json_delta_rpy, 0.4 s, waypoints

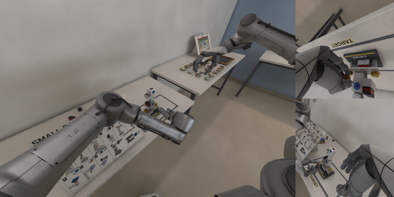R 621 -433 351, -9 26 -96, 50 85 18, 38, tips 14 23 134, 25 78 135, 7 77 136, -11 43 72. L 590 -198 116, 88 48 -7, -23 53 81, 9, tips 16 -38 135, 25 -63 136, 7 -63 135, -11 -47 60. Base. Camera 138 -21 634, 74 -15 -66, -20 -98 0

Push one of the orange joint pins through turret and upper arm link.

{"right": {"position": {"x": 0.0, "y": -0.1, "z": -0.1}, "rotation": {"roll": -0.3, "pitch": -0.2, "yaw": -0.1}, "grip": 0.36, "thumb": {"thumb_x": -0.2, "thumb_y": -1.2, "thumb_z": 0.0}, "middle": {"middle_x": 0.0, "middle_y": 0.8, "middle_z": 0.0}, "ring": {"ring_x": 0.0, "ring_y": 0.0, "ring_z": -0.8}}, "left": {"position": {"x": -0.2, "y": 0.8, "z": -0.1}, "grip": 0.00, "thumb": {"thumb_x": -2.0, "thumb_y": -14.0, "thumb_z": -4.5}, "index": {"index_x": -1.1, "index_y": 9.3, "index_z": -3.3}, "middle": {"middle_x": 0.3, "middle_y": 3.9, "middle_z": -1.0}, "ring": {"ring_x": 0.0, "ring_y": 0.7, "ring_z": 0.3}}, "base": {"forward": -0.2, "left": 0.3, "turn_left": 0.0}}
